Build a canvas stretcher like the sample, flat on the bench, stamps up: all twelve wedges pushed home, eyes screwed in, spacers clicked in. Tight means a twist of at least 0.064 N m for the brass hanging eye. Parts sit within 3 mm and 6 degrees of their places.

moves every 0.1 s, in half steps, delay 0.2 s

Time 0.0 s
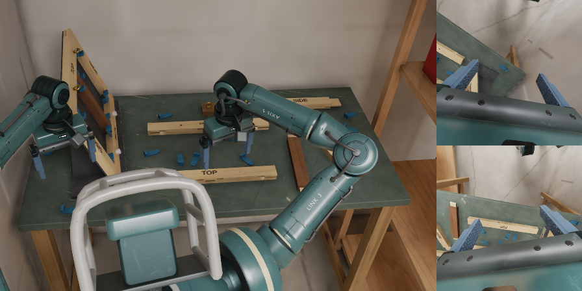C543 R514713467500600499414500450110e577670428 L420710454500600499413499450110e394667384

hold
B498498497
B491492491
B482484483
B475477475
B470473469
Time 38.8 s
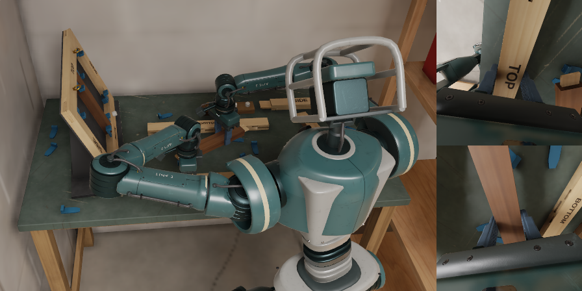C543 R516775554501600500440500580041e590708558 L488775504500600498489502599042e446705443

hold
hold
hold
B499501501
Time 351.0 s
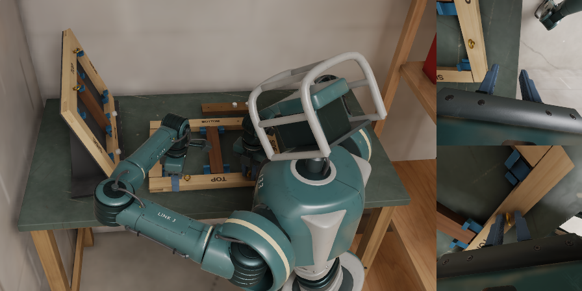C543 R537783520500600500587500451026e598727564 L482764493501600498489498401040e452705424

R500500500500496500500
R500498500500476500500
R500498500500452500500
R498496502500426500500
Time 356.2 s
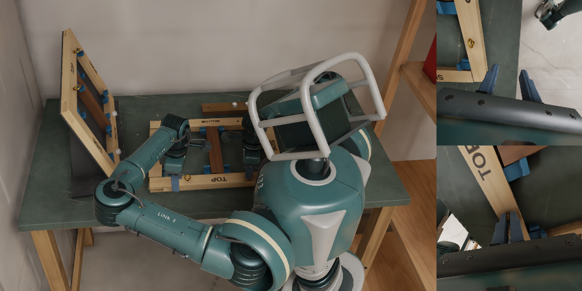C543 R537782520500600500505500600006e598724565 L482764493501600498489498401040e452705424

R504506501500502500507
hold
hold
R502506500500500498522
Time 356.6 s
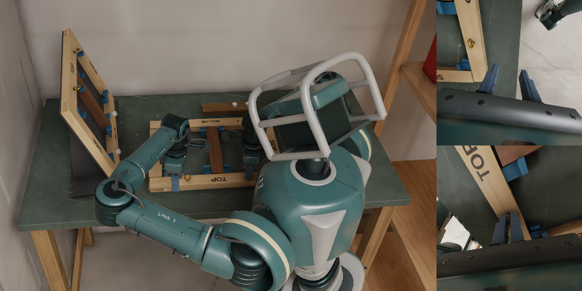C543 R537782520500600500507500600007e599724565 L482764493501600498489498401040e452705424

hold
R500500500
hold
R500496500
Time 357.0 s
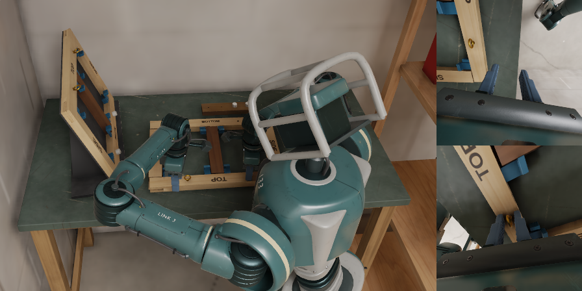C543 R537783520500600500507500600020e598724565 L482764493501600498489498401040e452705424

R500474500
R501452506500506500500
R502448531500528500500
R502456562500552500503
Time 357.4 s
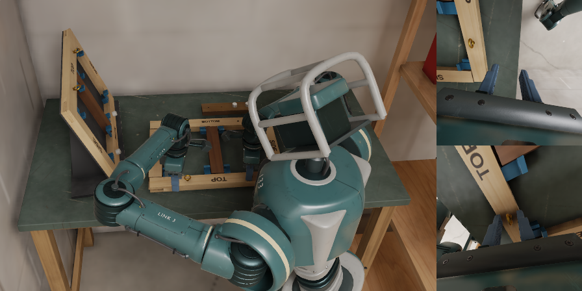C543 R537782520500600500507500600029e598723565 L482764493501600498489498401040e452705424

R503476588500576500500 L500500500
R504496603498592500500
R503502611500598500500e547490491
R504504613502598500500e530488492
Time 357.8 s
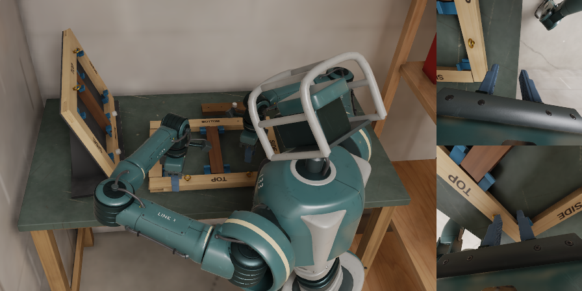C543 R537772533500600500543500590029e606719564 L482764493501600498489498401040e452705424

R503504609502596500500
R505504611500596500500
R505504609500596500500
R503504609502596500500
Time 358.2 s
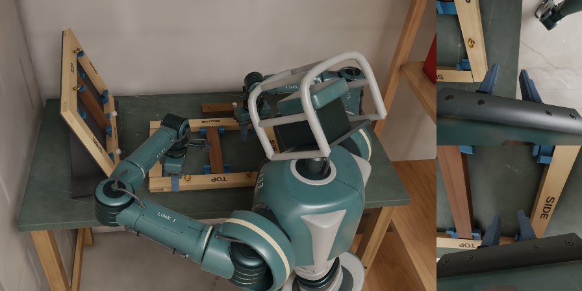C543 R538772557500600500593500536032e614717562 L482764493501600498489498401040e452705424

R501504608502594500500
R503504611502598500500
R503504609502596498500
R503504609500596498500e453502511
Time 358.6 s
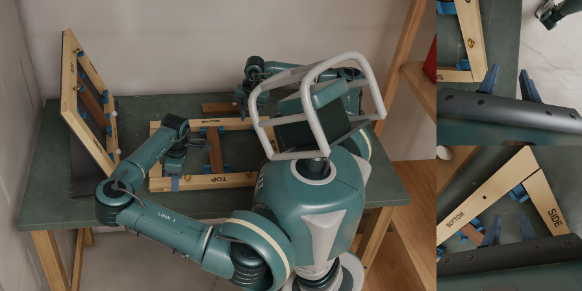C543 R539773582500600500593500463032e612718562 L482764493501600498489498401040e452705424

R501506608500596500500e447498510
R503512600502588500500
R501526569502560500500
R500538533502530498500
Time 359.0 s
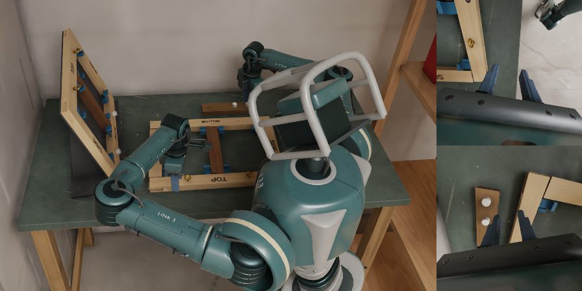C543 R539774606501600499543499410032e602719565 L482764493501600498489498401040e452704424

R498526510502510498500
R498508502
hold
hold
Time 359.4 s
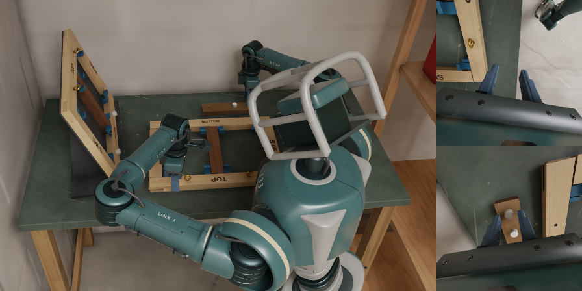C543 R540780616501600500514499401032e595721565 L482764493501600498489498401040e452705424

R500508500500500500500
R500516500
R498520500
R498518500500500500468
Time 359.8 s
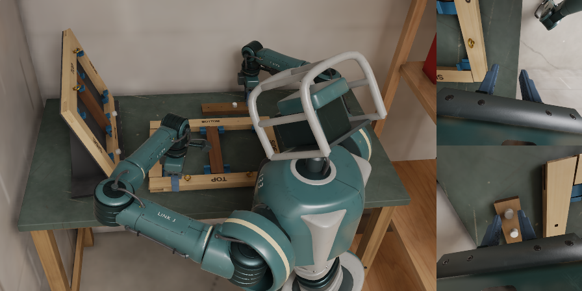C543 R540781616501600500514500401032e596721565 L482764493501600498489498401040e452705424

R500510500
hold
hold
hold
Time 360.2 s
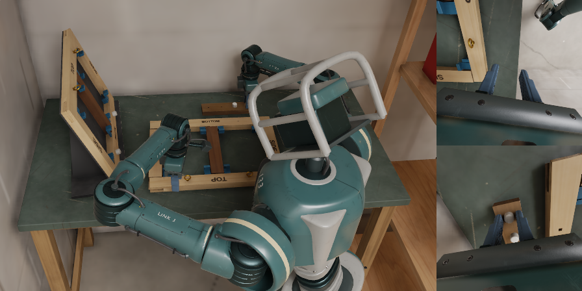C543 R539784616501600500514500401026e595722565 L482764493501600498489498401040e452705424

hold
R500496500
R498476498
R496458491500496500500
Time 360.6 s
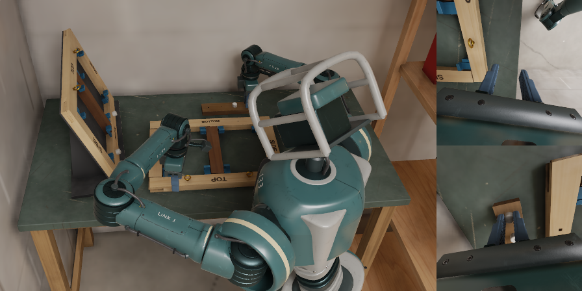C543 R539784616501600500514500401016e595722565 L482764493501600498489498401040e452705424

R485458462500480500500
R475472432500464500500
R466486414500454500500
R463498409498450500500
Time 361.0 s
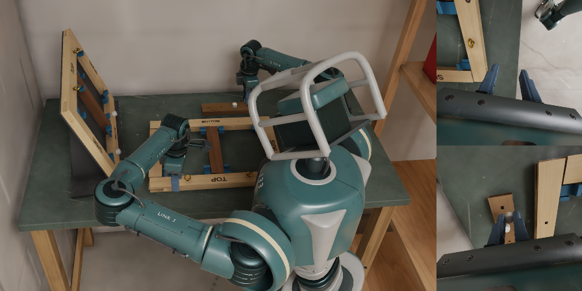C543 R538777612501600500521500402016e597720565 L482764493501600498489498401040e452705424

R471510427498460500500
R481514449498474500500
R490510476498486500500
R495504493
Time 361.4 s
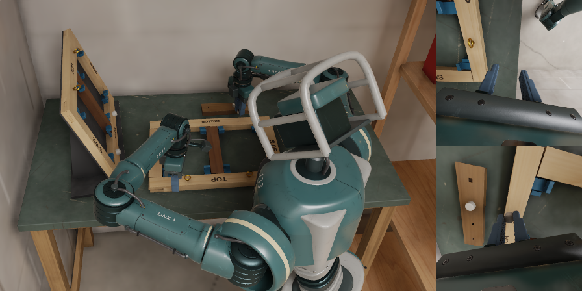C543 R531777592501600501554500416016e601720565 L482764493501600498489498401040e452705424

hold
hold
R500510500
R500520500
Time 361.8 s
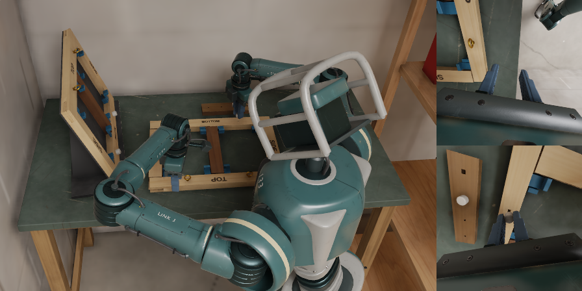C543 R530778590501600500557499418016e601720565 L482764493501600498489498401040e452705424

R500518500
R500512500
R500510500
R500508500
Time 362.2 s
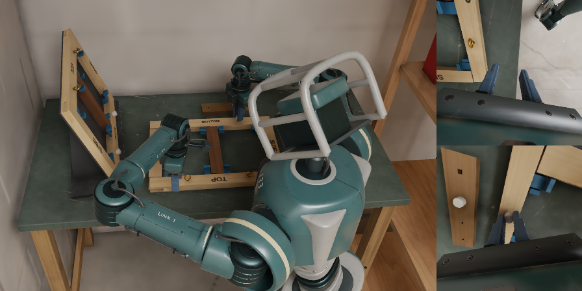C543 R530781590501600500557499418016e601721565 L482764493501600498489498401040e452705424

R500504500
R500502500
hold
hold
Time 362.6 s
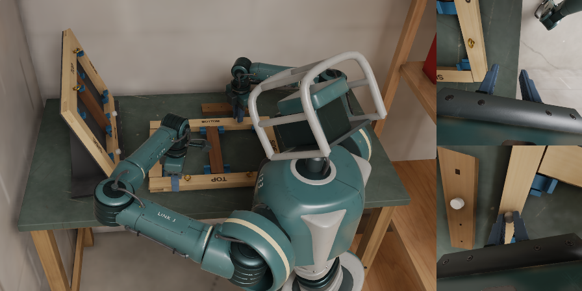C543 R530782590501600500557499418016e600722565 L482764493501600498489498401040e452705424

R500508500
R500516500
R500518500
R500522500500500500500
hold
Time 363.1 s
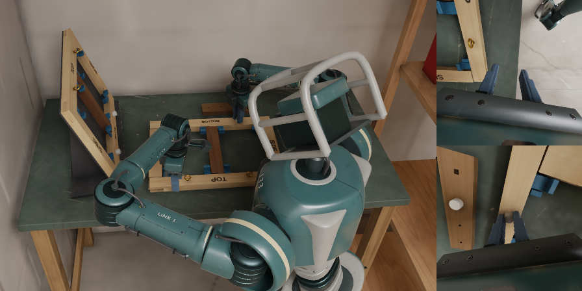C543 R530783590501600500557499418016e600722565 L482764493501600498489498401040e452705424

R500518500
R500508500
R500496500
R500494500
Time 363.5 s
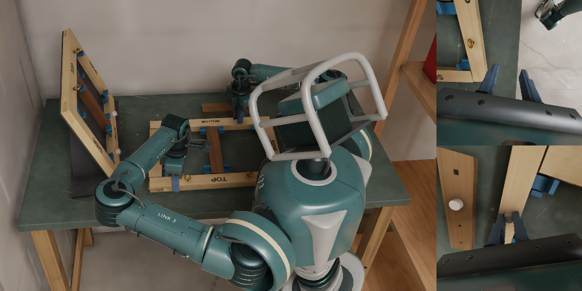C543 R530783590501600500557500418016e600722565 L482764492501600498489498401040e452705424

hold
hold
hold
R500500500
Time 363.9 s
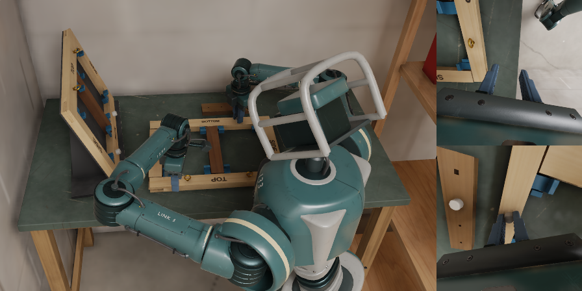C543 R530783590501600500557499418016e601722565 L482764493501600498489498401040e452705424

R500502500
R500502500
R500500500500500500512
hold
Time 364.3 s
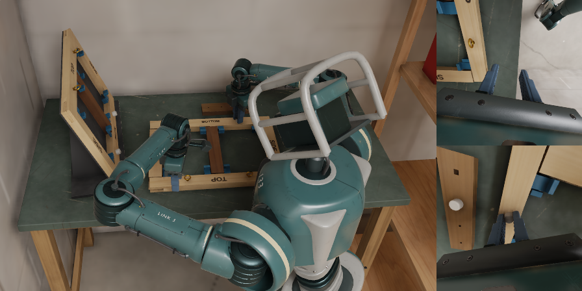C543 R530783590501600500557499418016e601722565 L482764493501600498489498401040e452705424

hold
hold
R500496500
R500476500
R498456508500504500500
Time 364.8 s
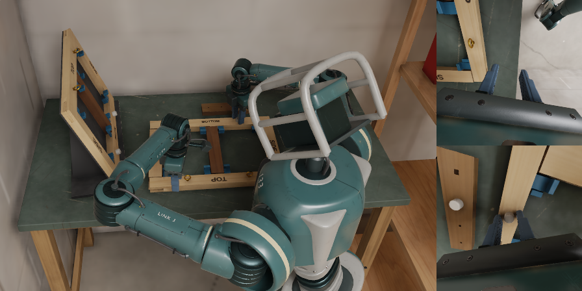C543 R530783590501600500557500418028e601722565 L482764493501600498489498401040e452705424

R496456540500524500500
R492470574500544500504e458486506
R490490592500554500500
R490508594502554500500
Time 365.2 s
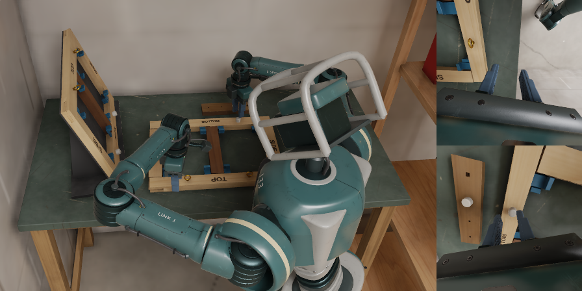C543 R529776594501600500551500414028e599720565 L482764492501600498489498401040e452705424

R493528566502536500500
R496538532502518500500
R500528512 L500500500
hold
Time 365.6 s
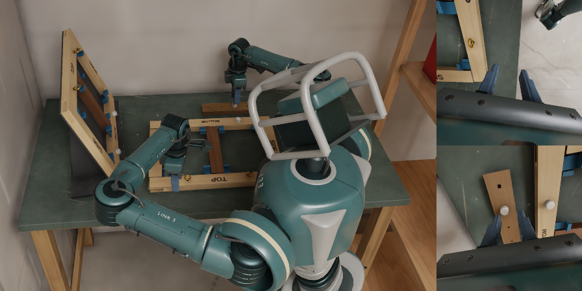C543 R527777612501600500517499401032e586720566 L482764493501600498489498401040e452705424

R500502500500500500500
hold
hold
R500508500
R500514500
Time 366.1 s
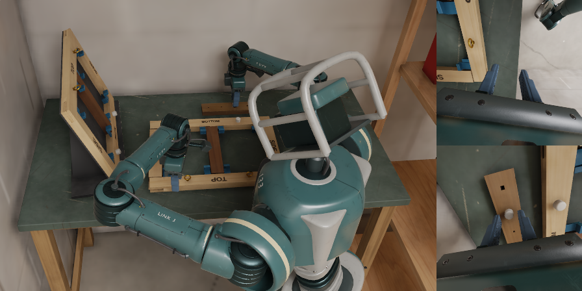C543 R527781614501600500514500401032e585721565 L482764493501600498489498401040e452705424

R498518500
R498516500
R500510500
hold
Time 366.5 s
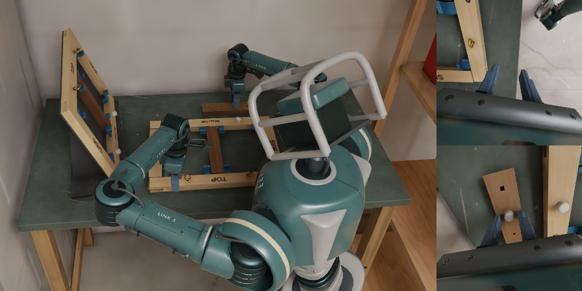C543 R527783614501600500514500401032e584722565 L482764493501600498489498401040e452705424

hold
R500500500500500500468
hold
hold
hold
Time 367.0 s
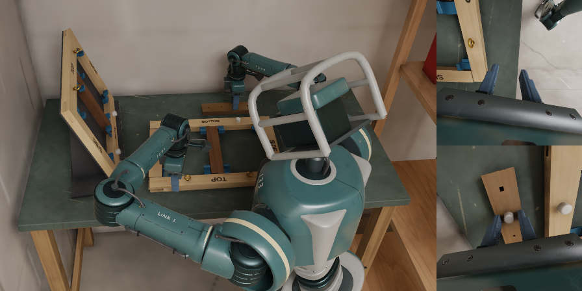C543 R527784614501600500514500401031e584723565 L482764493501600498489498401040e452705424

hold
hold
R500496500
R498474500
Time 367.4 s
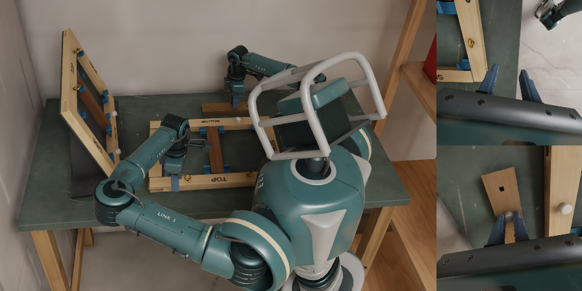C543 R527784614501600500514500401016e584723565 L482764493501600498489498401040e452705424

R491452494
R460456476500492500500
R429474456500482500500
R409490445500478498500
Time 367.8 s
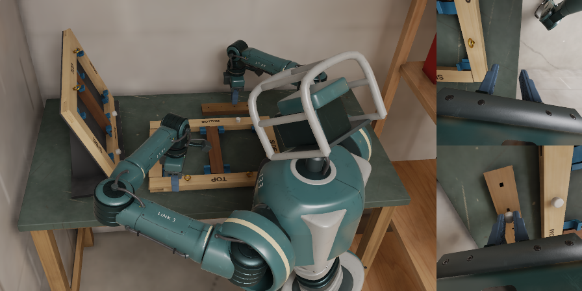C543 R526779613501600500514500401016e584721565 L482764493501600498489498401040e452705424

R405500443500478500500
R405504443500478500500
R405504443500478500500
R401502442500478500500
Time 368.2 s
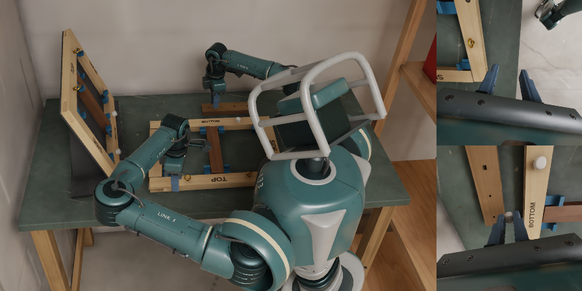C543 R506776601501600500531500405016e573720564 L482764493501600498489498401040e452705424

R407504445500478500500
R425506455502482502500
R447508467502488502500
R474506485500494500500
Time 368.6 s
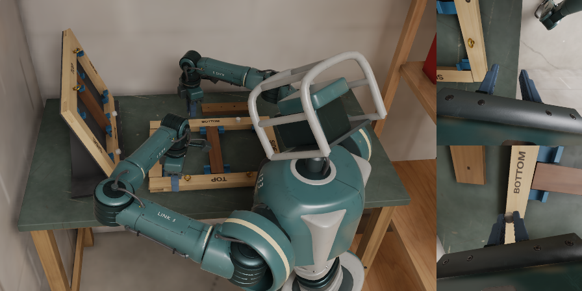C543 R485777588501600500546500411016e555721557 L482764493501600498489498401040e452705424

R493502497
hold
hold
R500510500
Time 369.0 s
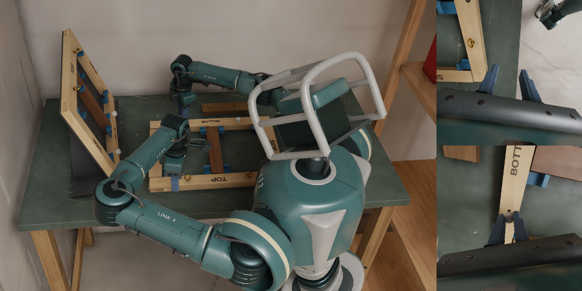C543 R480778585501600501550500413016e548721554 L482764493501600498489498401040e452705424

R500518500
R500518500
R500512500
R500510500
R500508500
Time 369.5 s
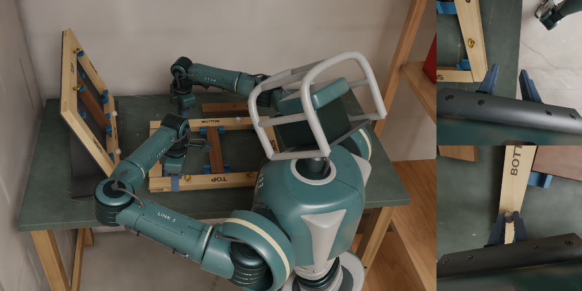C543 R480780585501600501550500413016e548722553 L482764493501600498489498401040e452705424

R500506500
hold
hold
hold
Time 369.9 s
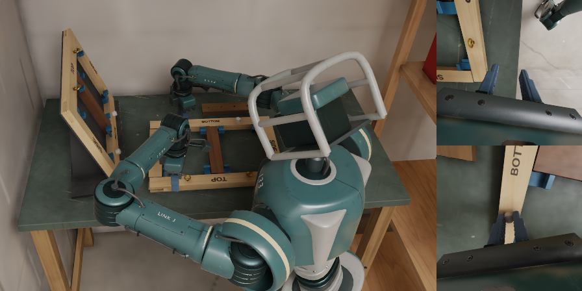C543 R480782585501600501550500413016e548723553 L482764493501600498489498401040e452705424

R500508500
R500516500
R500518500
R500520500
R500522500
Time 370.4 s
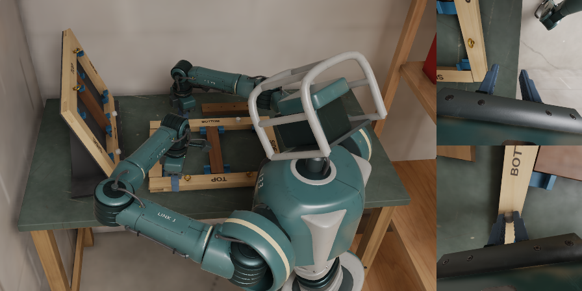C543 R480783585501600501550500413016e548723553 L482764493501600498489498401040e452705424

R500518500
R500506500
R500496500
R500492500
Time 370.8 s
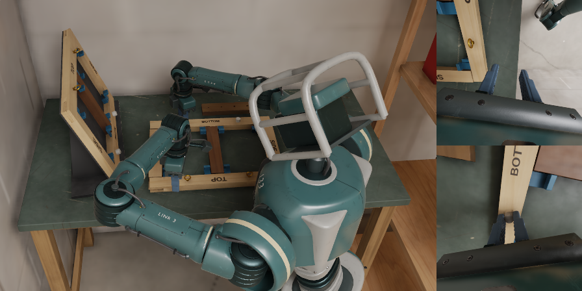C543 R480783585501600501550500413016e548724553 L482764492501600498489498401040e452705424

hold
hold
hold
R500500500
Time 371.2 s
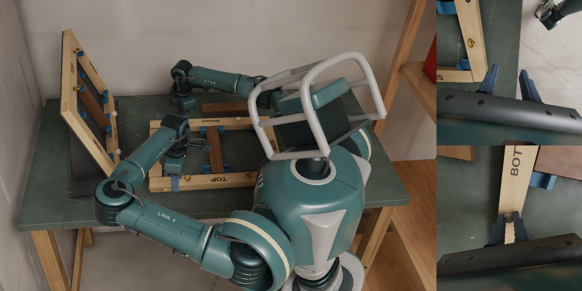C543 R480783585501600501550500413016e548723553 L482764493501600498489498401040e452705424

R500502500
R500502500
R500500500500500500512
hold
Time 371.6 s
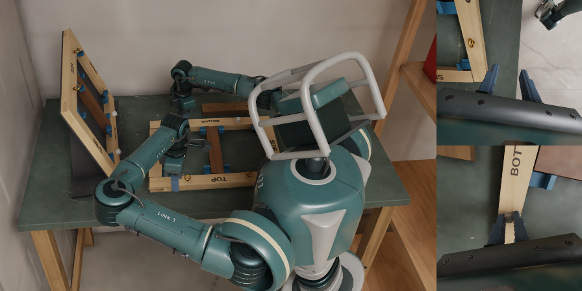C543 R480783585501600501550500413016e548723553 L482764493501600498489498401040e452705424

hold
hold
R500496500
R502476500
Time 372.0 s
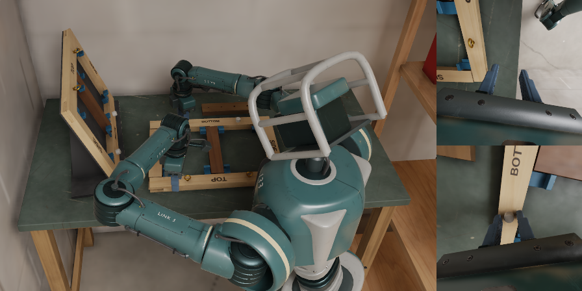C543 R480783585501600501550500413028e548723553 L482764493501600498489498401040e452705424

R507456503500504500500
R537458521500522500500
R568474540500540500472
R580500548500548500500
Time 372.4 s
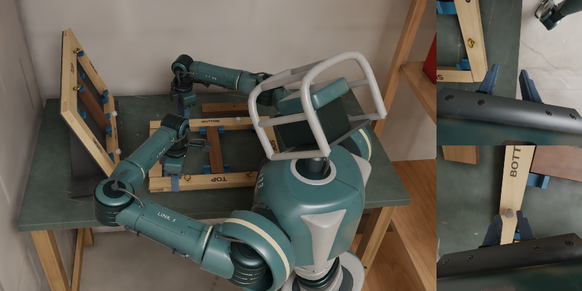C543 R481777586501600501547500412028e549721554 L482764493501600498489498401040e452705424

R575522543500544500500
R550540528498528500500
R522550512498512500500
R504550503500504500500
